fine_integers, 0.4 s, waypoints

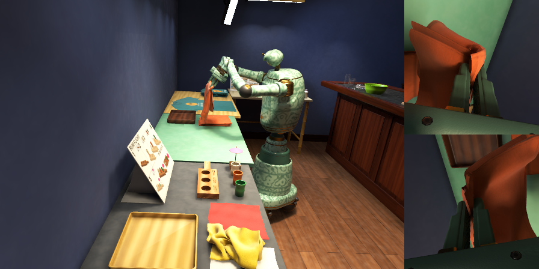R 593 -109 359, 57 1 -82, -82 2 -57, 7. L 592 99 355, 56 0 -83, 83 1 56, 6. Base. Camera 755 2132 691, -5 -94 -33, -100 4 4
59302,-10913,35876,-18549,18842,-5765,650,59163,9905,35465,18687,18875,5788,634,0,0,0

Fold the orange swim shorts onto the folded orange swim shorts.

59240,-10880,35960,-18535,18823,-5803,531,59104,10002,35533,18665,18868,5825,538,-2697,-8837,169
